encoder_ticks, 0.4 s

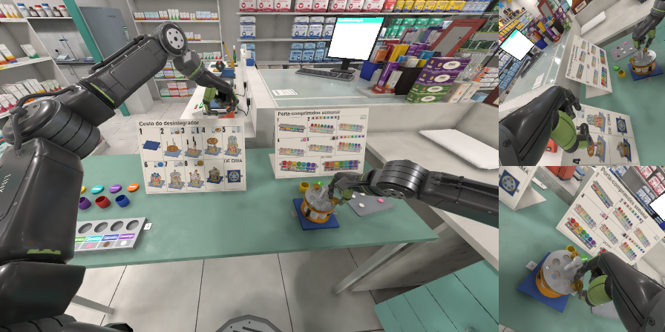R joints 99 57 -105 116 61 -56 55, 496 -200 114, 0 0 -100, 97 26 0, 3, tips 5 33 124, 26 58 125, 7 45 69, -10 41 63, -22 40 56. L joints 105 37 -80 63 107 -78 -22, 603 200 321, 0 -1 -100, -64 77 0, 16, tips 17 -25 107, 17 -69 108, 7 -44 74, -10 -41 66, -21 -39 60. Torso joints 454. Base. Camera 107 16 551, 74 14 -65, 19 -98 0
3173,2701,849,3371,2738,1413,2672,3,5,33,124,26,58,125,7,45,69,-10,41,63,-22,40,56,3246,2472,1136,2760,3260,1162,1802,16,17,-25,107,17,-69,108,7,-44,74,-10,-41,66,-21,-39,60,454,0,0,2048

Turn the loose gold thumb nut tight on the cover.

3173,2702,849,3371,2737,1413,2673,0,17,40,121,17,52,123,7,45,69,-10,41,62,-21,41,55,3246,2472,1136,2761,3260,1162,1802,16,16,-25,107,17,-68,108,7,-44,73,-10,-40,66,-21,-39,60,454,0,0,2048
